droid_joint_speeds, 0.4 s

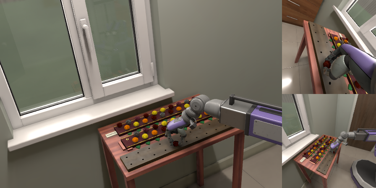R joints -39 91 80 14 -56 -24, 528 460 36, 0 0 -100, 52 86 0, 20, tips 15 30 121, 24 65 123, 6 65 122, -8 30 75, -17 31 66. Torso joints 468. Camera -427 711 804, 88 -11 -46, -19 -98 -12

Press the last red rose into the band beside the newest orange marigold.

[-0.02, 0.12, 0.042, -0.03, -0.12, 0.06, 0.94, 0.000, 0.000, 0.000, 0.000, 0.000, 0.000, 0.000, 0.000, 0.000, 0.001, -0.003, -0.011, 0.002, -0.003, -0.016, 0.000]
